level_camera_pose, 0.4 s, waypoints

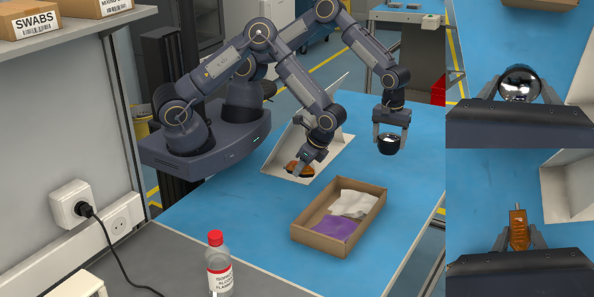R 182 770 1275, -37 89 27, 59 0 81, 39. L 487 747 1370, 0 100 1, -80 -1 60, 77. Base. Camera 880, -4 47 88, 100 8 0
R545692569463589527559500581039 L622687593500600501420499560077 B500500500

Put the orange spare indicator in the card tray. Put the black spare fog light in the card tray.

R555691537463589527559500581034 L595686565500600501420499560071
